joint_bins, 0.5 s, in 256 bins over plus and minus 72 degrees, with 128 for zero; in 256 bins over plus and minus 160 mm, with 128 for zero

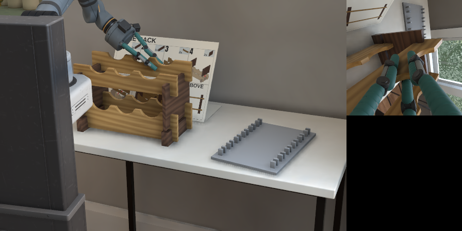R joints -28 26 62 74 150 -87 40, 612 -139 220, -15 -80 -59, 40 -59 70, 20. Torso joints 853. Base. Camera -1254 -669 786, 90 23 -36, 24 -97 -1

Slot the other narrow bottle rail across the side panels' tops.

128 128 131 127 127 130 129 1 128 128 128 128
